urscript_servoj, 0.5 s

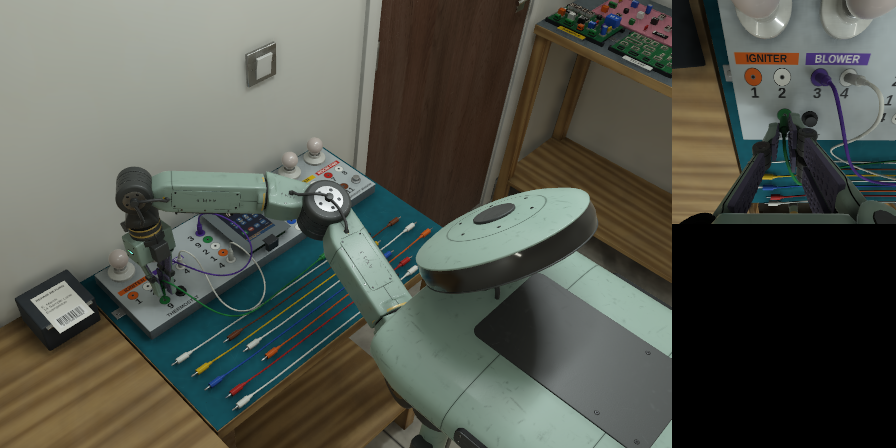R joints 19 108 -86 72 -67 104 57, 753 197 939, -15 0 -99, 0 -100 0, 11. Torso joints 584. Base. Camera -166 676 2112, 48 -52 -70, -70 -71 5
servoj([0.3239, 1.8867, -1.5046, 1.2612, -1.1628, 1.8091, 0.9903])
rq_move(232)
set_torso([0.584])
set_base([0.000, 0.000, 0.0000])

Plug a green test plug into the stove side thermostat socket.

servoj([0.3323, 1.8692, -1.5151, 1.2835, -1.1734, 1.7878, 0.9961])
rq_move(243)
